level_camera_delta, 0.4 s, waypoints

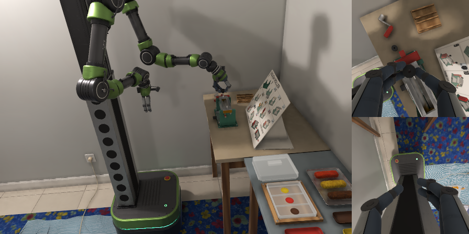R -245 697 1348, -1 100 -4, -2 -4 -100, 28, tips 0 -24 146, 12 22 147, -12 22 147. L 209 695 1476, 18 94 29, 85 -1 -53, 17, tips 0 17 145, 12 -17 146, -12 -17 146. Base. Camera 1659, -6 50 86, 99 12 0

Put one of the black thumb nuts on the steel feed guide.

R500500500500500500501t500500500i500500500m500500500 L501505500500500501485t500492497i500509497m500508497 B500500500
